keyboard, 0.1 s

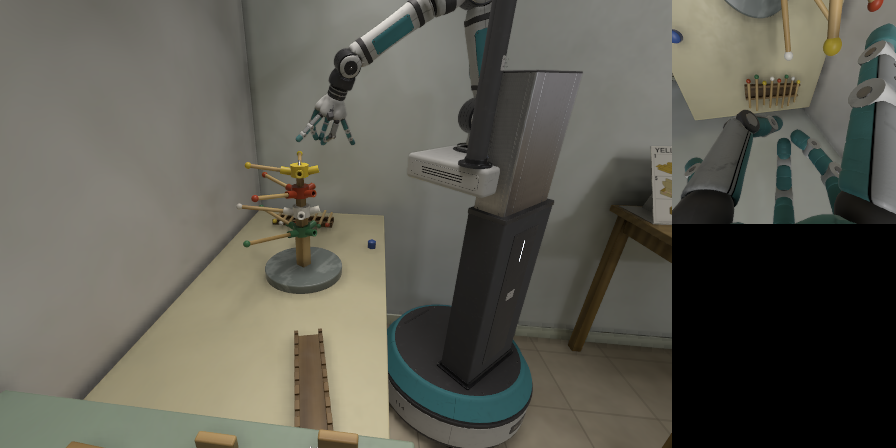R -51 185 1133, -34 91 24, -50 -39 78, 17, tips 0 -16 146, 112 -36 130, 10 13 146, -10 14 146, -111 -36 131. Base. Camera 576, 0 41 91, 100 0 0

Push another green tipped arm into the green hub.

> a13 f9 w11 k1 q1 l3
